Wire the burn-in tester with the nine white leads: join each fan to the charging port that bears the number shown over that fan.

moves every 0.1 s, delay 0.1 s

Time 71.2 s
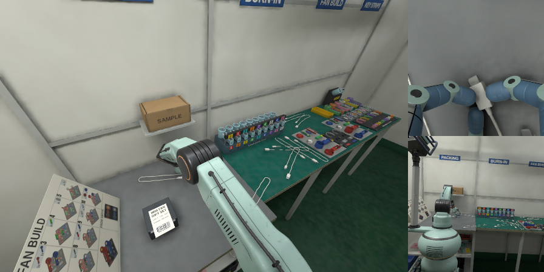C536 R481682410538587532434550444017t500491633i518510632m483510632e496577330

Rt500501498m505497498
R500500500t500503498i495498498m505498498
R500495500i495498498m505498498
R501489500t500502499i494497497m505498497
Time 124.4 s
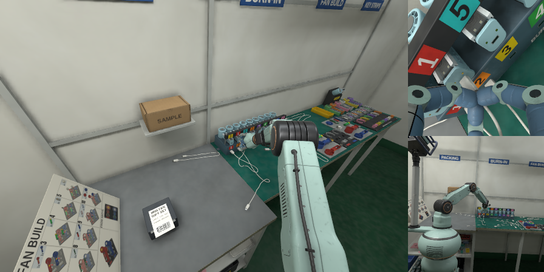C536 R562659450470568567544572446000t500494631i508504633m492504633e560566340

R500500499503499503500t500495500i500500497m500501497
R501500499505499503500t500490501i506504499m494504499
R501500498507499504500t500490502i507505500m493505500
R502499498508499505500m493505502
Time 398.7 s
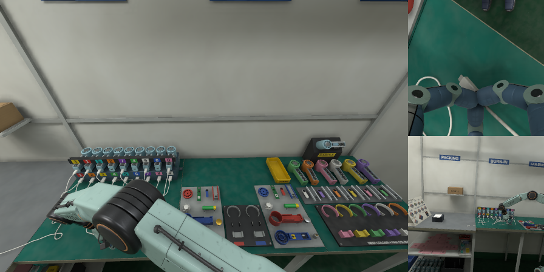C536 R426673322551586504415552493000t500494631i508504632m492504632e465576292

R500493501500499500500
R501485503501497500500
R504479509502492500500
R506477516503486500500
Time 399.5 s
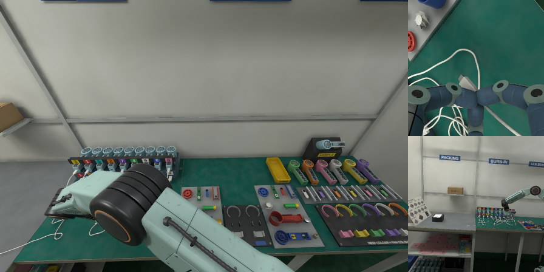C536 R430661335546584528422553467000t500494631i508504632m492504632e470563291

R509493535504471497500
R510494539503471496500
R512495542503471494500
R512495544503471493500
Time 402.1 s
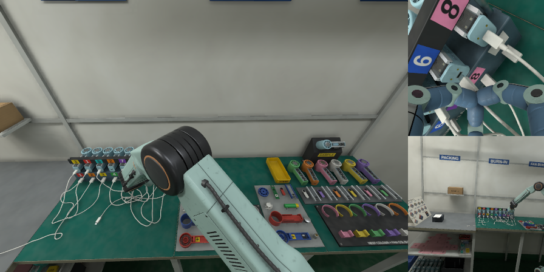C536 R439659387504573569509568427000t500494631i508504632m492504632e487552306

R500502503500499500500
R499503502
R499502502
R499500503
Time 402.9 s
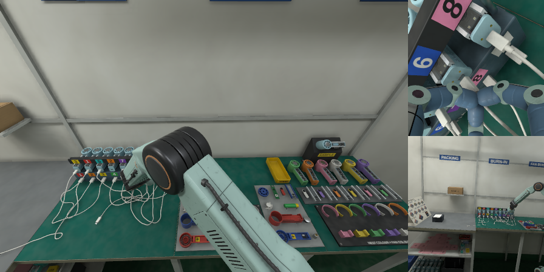C536 R439660389503573569510568427000t500494630i508505632m492504632e487553308

hold
hold
hold
R501500506t500506496i488492490m513492490
R501500508t500507495i487492489m514492489
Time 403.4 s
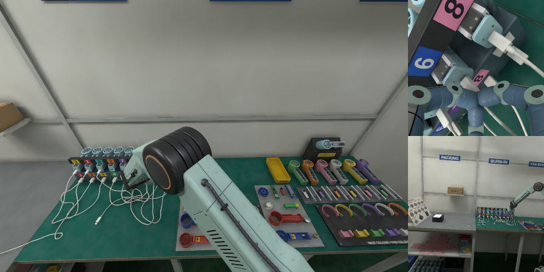C536 R439660389503573569510568427000t500495630i508505632m492505632e487553308

R501501509
R500501508i486491489
R500501509
R500501511m514491489
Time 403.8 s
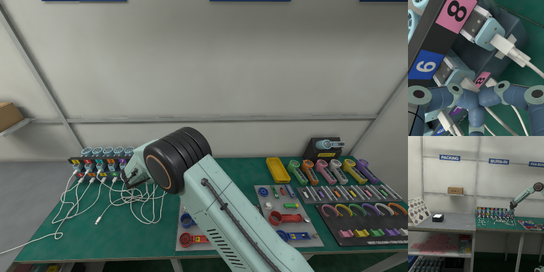C536 R439659390503573569510568427000t500495630i508506632m492506632e487554309

R500501512
R500501513
R500502513
hold
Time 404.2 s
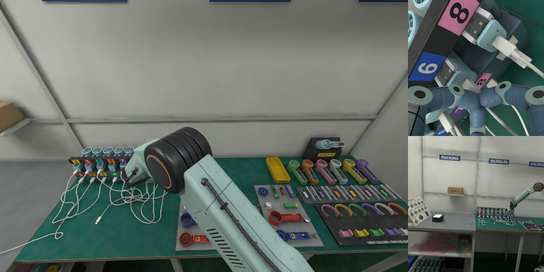C536 R439659391503573568510568427001t500497629i508508632m492507632e487554310

R499502509
R500502506
R500502503
R500502500
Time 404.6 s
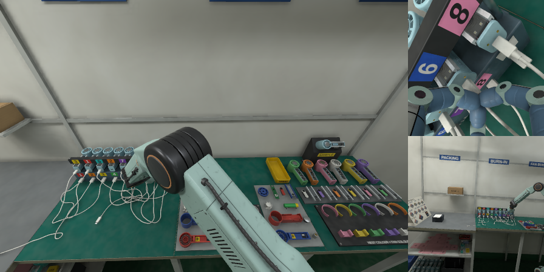C536 R439659391503573569510568427001t500496629i508507632m492507632e487554309

R500501499
R500501498
hold
hold
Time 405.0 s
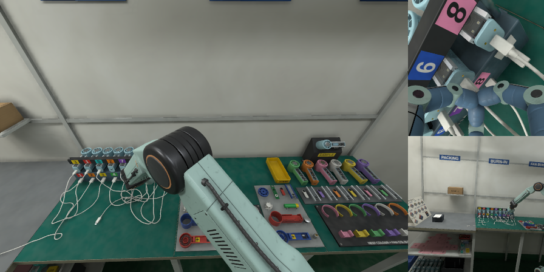C536 R439659389503573569510568428000t500494630i508505633m492505633e487553308

hold
R500501500501500500500t500507495i488493489m513493489
R499500500502500500500t500500498i495497494m506497494
R500500500504500500500t500492501i503502499m497502499
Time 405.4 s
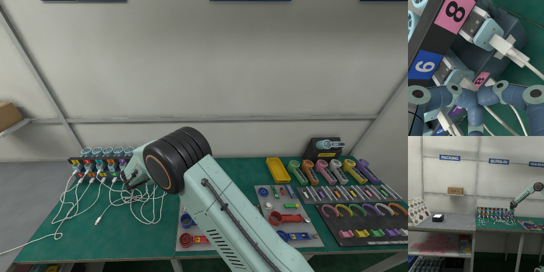C536 R439660389503572569510569428000t500494631i508504633m492504633e487553308

R500500499506499500500t500490502i506504500m494504500
R500500498508499500500i507505501m493505501
R499500497509499501500t500494501i506504501m493504501
R499499496509499501500t500493501i507504501m493504501
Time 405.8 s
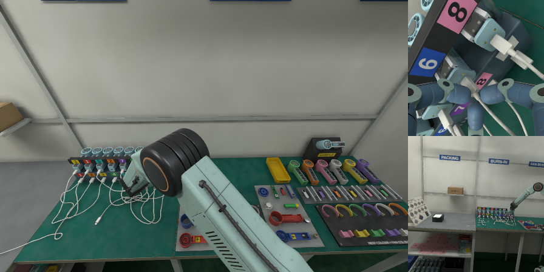C536 R439659389502565576511575435015t500485632i514508632m487508632e486554307

R500499495507499501500t500494500m495503500
R500497492505500500500
R500495490503500500500
R500494490
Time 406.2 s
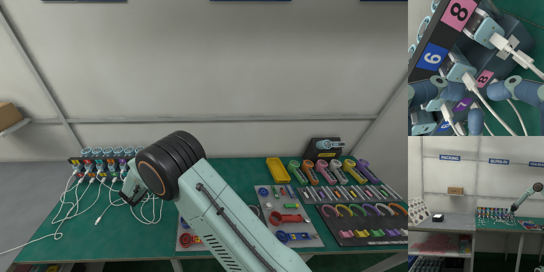C536 R439658386501558582511581443027t500478632i519511633m481511632e484554305

R501495491
R501496494
hold
hold
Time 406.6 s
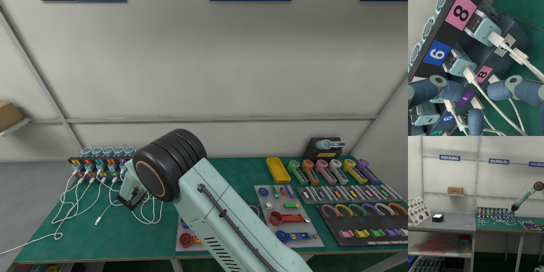C536 R439656383501557582510582443028t500478632i519511633m481511632e485552303

hold
R499494495500501501500
R499487490500504503500
R498486486498509507500
R498491484496514512500
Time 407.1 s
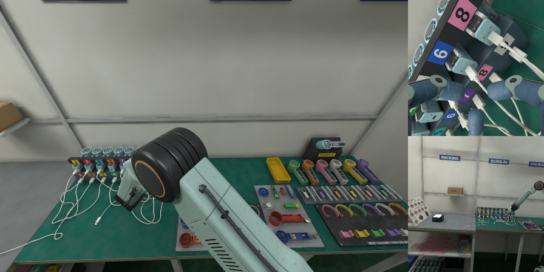C536 R439654381501557582507582443028t500478632i519511633m481511632e485549301

R496498482494519517500
R495503482493524520500
R494508482492528522500
R493511481492530522500
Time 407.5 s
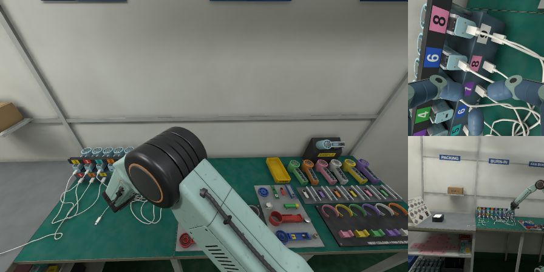C536 R438652373509565576472575440028t500478632i519511633m481511632e484547298

R492512481493531521500
R491512480493531520500
R490510479492532520500
R490508480492533518500
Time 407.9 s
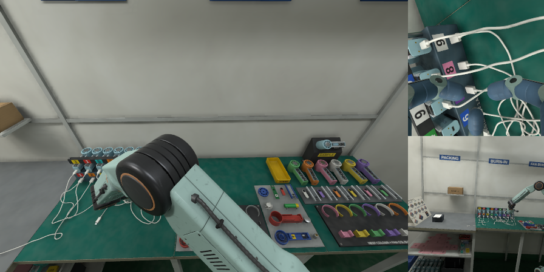C536 R434657364519576562426552458028t500478632i519511633m481511632e481551297

R491506480491533516500
R491505478491534515500
R492503478490535512500
R492502477489535510500
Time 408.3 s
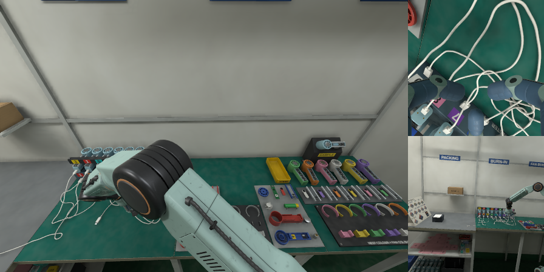C536 R430661355524588541404527498028t500478632i519511633m481511632e479554297

R492503475488535508500
R492504474487535506500
R490505473486535504500
R489506472484536502500
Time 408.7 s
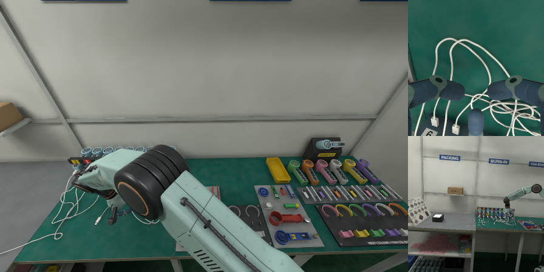C536 R426662343527596511413519545028t500478632i519511633m481511632e477559300

R488505471483535500500
R488505471483533498500
R488503473484530496500
R488502477485525496500
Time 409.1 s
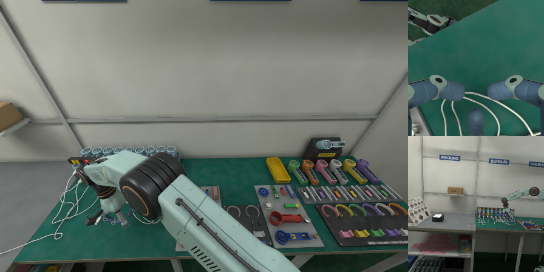C536 R421664329523594475446533577028t500478632i519511633m481511632e474568304

R491501484488518497500
R495501490491512497500
R497500494495507498500
hold
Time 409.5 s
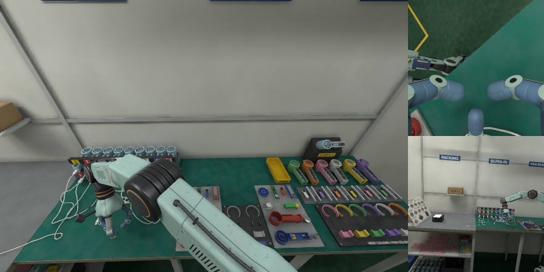C536 R416664321517587453472550582028t500478632i519511633m481511632e473575307

hold
hold
B500502499
B499506496
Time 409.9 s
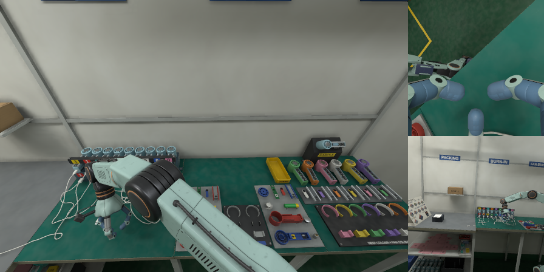C536 R416664320516586451474551582028t500478632i519511633m481511632e473576307

B498511492
B496517487
B495523484
B495527480
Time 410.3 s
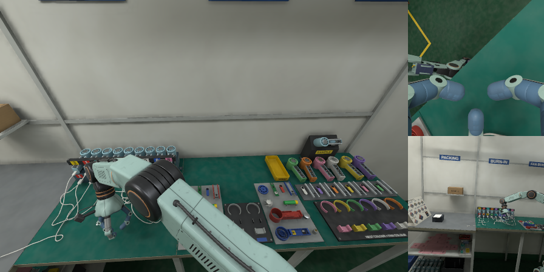C536 R416664320516586451474551582028t500478632i519511633m481511632e473576307

B494530478
B493533476
B493536475
B494536474
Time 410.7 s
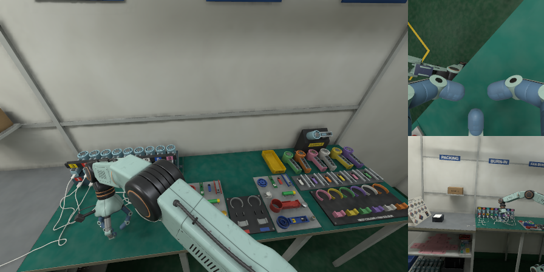C536 R416664320516586451474551582028t500478632i519511633m481511632e474576307

B494535474
B494533475
B494531477
B494528480
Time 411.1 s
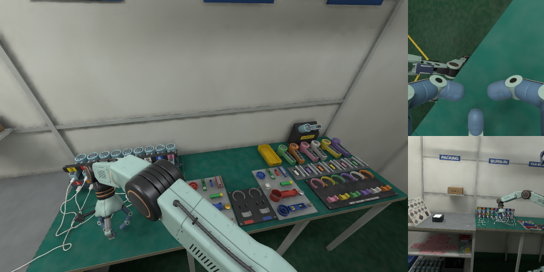C536 R416664320516586451474551582028t500478632i519511633m481511632e474576307

B495524483
B496519486
B497513490
B499507495
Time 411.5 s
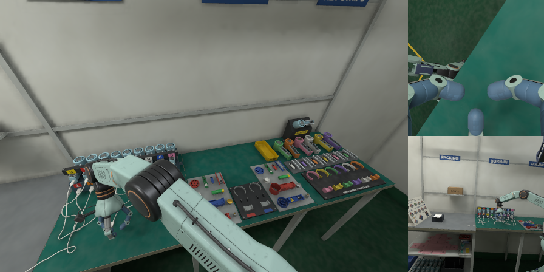C536 R416664320517586451474551582028t500478632i519511633m481511632e474576307

B500503497
B501505495
B501511490
B502519484
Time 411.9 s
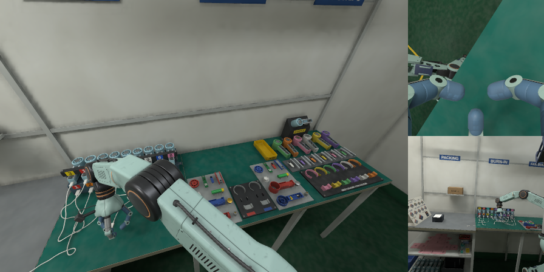C536 R416664320516586451474551582028t500478632i519511633m481511632e473576306

B503525479
B504529475
B505532472
B505534470
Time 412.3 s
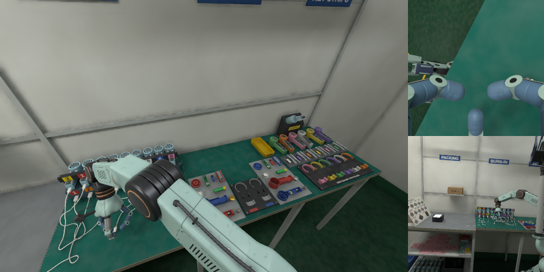C536 R416664320516586451474551582028t500478632i519511633m481511632e474576307

B505535469
B505533471
B505531473
B504528475
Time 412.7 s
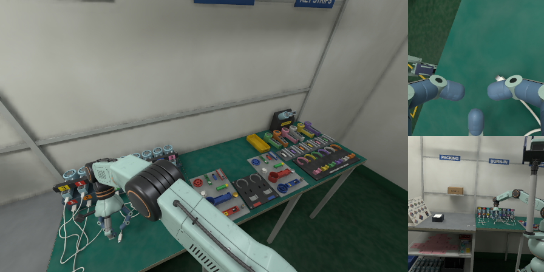C536 R416664320516586451474551582028t500478632i519511633m481511632e474576307

B503524479
B503518484
B502512489
hold
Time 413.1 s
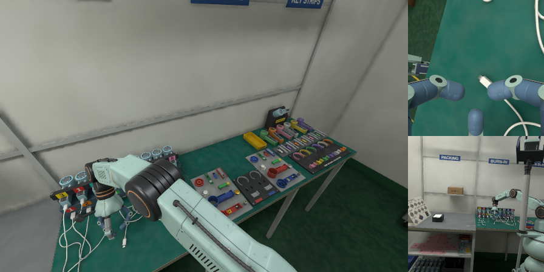C536 R416664320517586451474551582028t500478632i519511633m481511632e474576307

hold
hold
hold
hold
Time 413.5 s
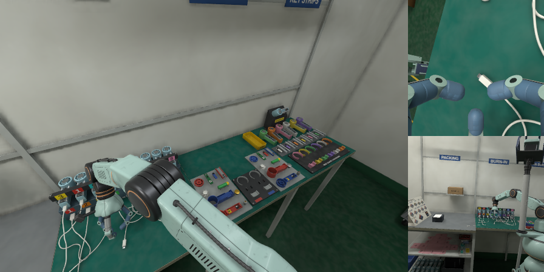C536 R416664320516586451474551582028t500478632i519511633m481511632e473576307

hold
hold
R498499506
R495498512500501500500
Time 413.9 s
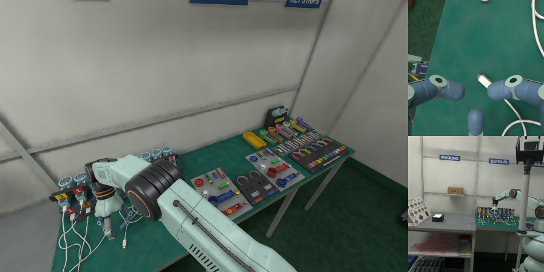C536 R416664321516586451474551582028t500478632i519511633m481511632e473576307

R495498516
R496499517500502501500
R497501512
R498503506
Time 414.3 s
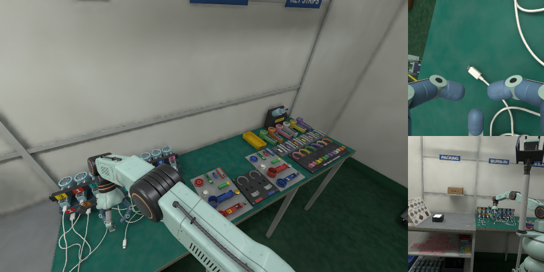C536 R414663327515586451475551582028t500478632i519511633m481511632e473582309

hold
hold
hold
R502505497t500503499i496498498m503498499
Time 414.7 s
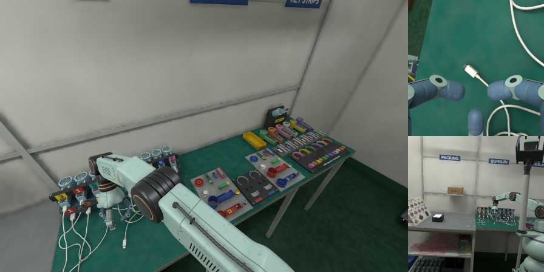C536 R414664328515586451475551582028t500478632i519511633m481511632e472585310

R504510495t500510496i487493492m512493493
R506514492t500504499i495497497m504498498
R507519490t500510495i487493492m512493492
R508523489499501500500t500500501i499499501m501499501
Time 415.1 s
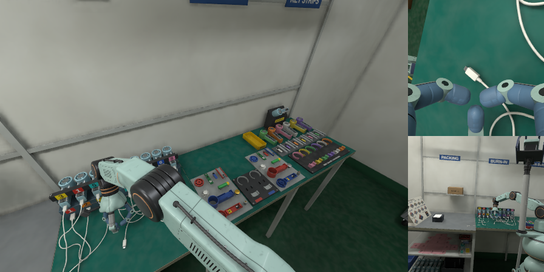C536 R416669325515586451475551582012t500484630i511507628m488507629e473583310

R508525488t500497503i505503505m496502504
R507524490
R504520493
R502514496
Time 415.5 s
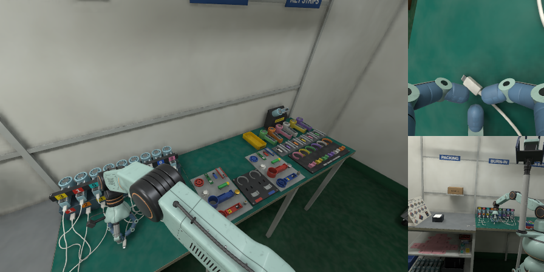C536 R419679321514585450476552582017t500483632i514508632m486508632e473582309

R501509498
R501505499
R501504499500500499500m499501501
Rm499502501
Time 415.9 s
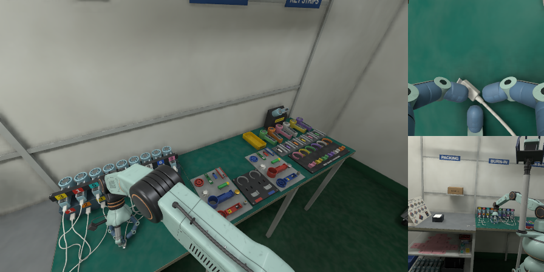C536 R419682320514586451476551582018t500482633i515508632m485507632e472583309

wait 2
R501502499i501503502m499503502
R501501499t500505500i497500501m503500501
R501501499i496499501m504499501
Rt500505499m504498500
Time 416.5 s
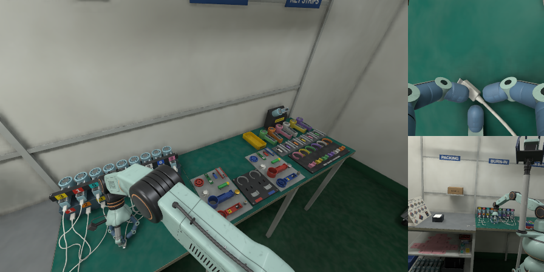C536 R419682320514586451476551582016t500484633i515508632m486508633e472583309

Rt500505500i496498500m504498500
Rt500504500i495498500m504498500
Rt500504500m504498500
Rt500505500i495498500m504498500
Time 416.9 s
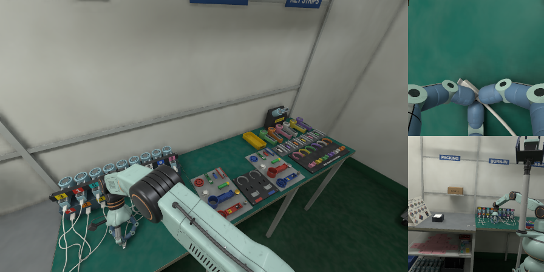C536 R419682320514586450476552582006t500490633i510505633m490505633e472583309

Rt500500499i498500499m502499499
Rt500502498i494497496m505497496
Ri494497495m505497495
Rt500503499m506497496
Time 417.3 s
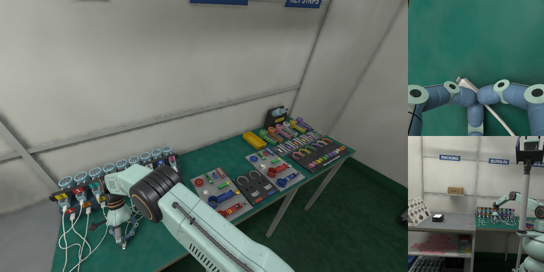C536 R419682320515586450476552582003t500492631i509505633m491504633e472583309

Ri494497496
R500499500t500503499i493497495m507497495
Rt500503498i493497495
R500499500t500504498i492496495m508496495
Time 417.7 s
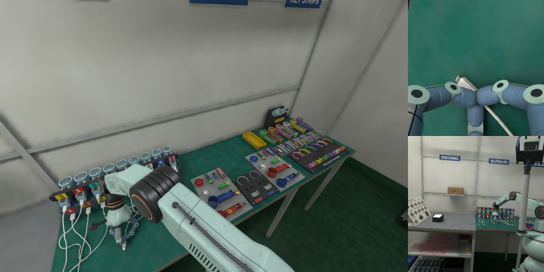C536 R419682320515586450476552582001t500493631i509504632m492504632e472583309

R499497503i492496494m508496494
R498493507t500505497i491495493m509495493
R497488510
R497484510
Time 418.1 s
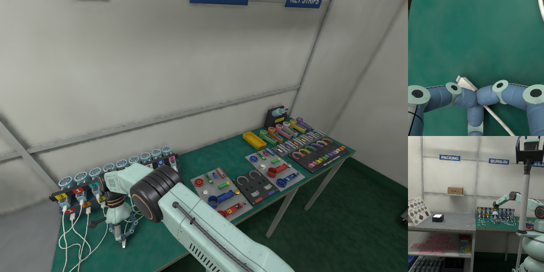C536 R419679322515586450476552582000t500494631i508504633m492504633e472583310

R498484508
R499487506
R499493503
hold
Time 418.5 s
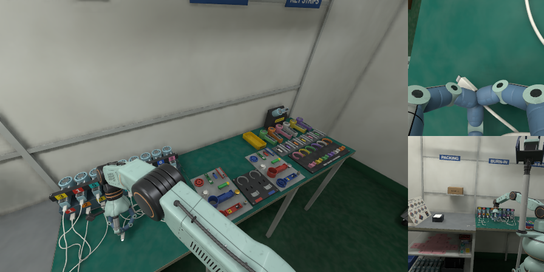C536 R418673325515586450476552582000t500494631i508504633m492504633e473583310

hold
R500500500
R500498500
R500492501501502500500
R500485502502505500500
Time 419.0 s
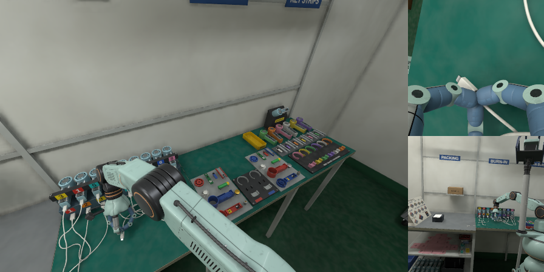C536 R418673325515586450477552582000t500494631i508504633m492504633e473583310

R500483504503511501500
R500485506505517502500
R500488509506524503500
R501492510507529503500
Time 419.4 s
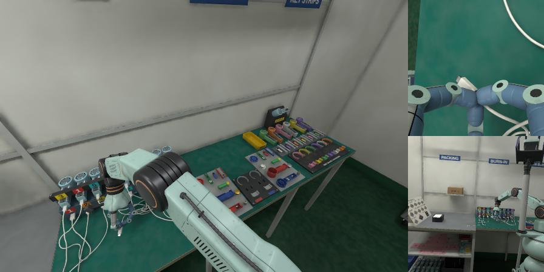C536 R417666328503589454493546588000t500494631i508504633m492504633e477573310

R503494511507531503500
R504494511506532504500
R505494512506532504500
R506493513506532504500
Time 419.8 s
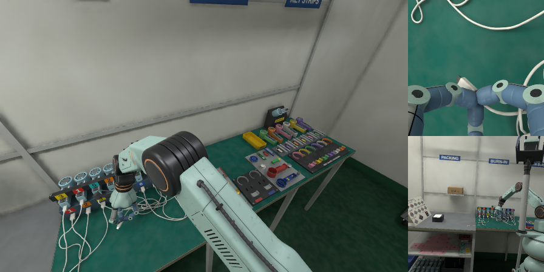C536 R418663333479592467533538586000t500494631i508504633m492504633e485557309

R506491514505532505500
R505489514504532506500
R504488515503531507500
R503488516503532507500
